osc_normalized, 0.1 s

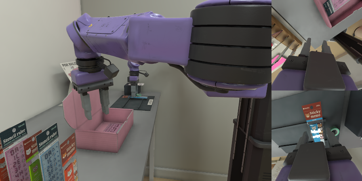R 452 -488 46, 0 1 -100, -5 -100 -1, 64. L 446 265 181, -1 -14 -99, -75 -65 10, 40. Base. Camera 267 735 358, 14 -96 -23, -99 -14 -1

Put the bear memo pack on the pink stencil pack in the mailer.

[0.002, 0.001, -0.028, 0.000, 0.004, 0.001, -0.37, 0.000, 0.000, 0.000, 0.000, 0.000, 0.000, 0.14, 0.000, 0.000, 0.000]
